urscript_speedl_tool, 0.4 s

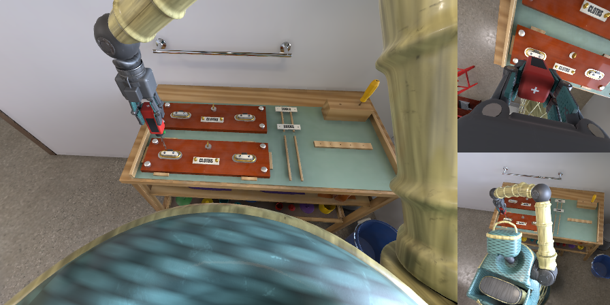R -241 443 445, -1 100 -1, 100 1 -3, 42. Base. Camera 699, 0 82 57, 100 0 0

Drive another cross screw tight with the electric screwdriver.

speedl(in_tool([0.000, 0.050, 0.016, 0.00, 0.00, 0.05]), a=5)
rq_move(183)
set_base([0.000, 0.000, 0.000])
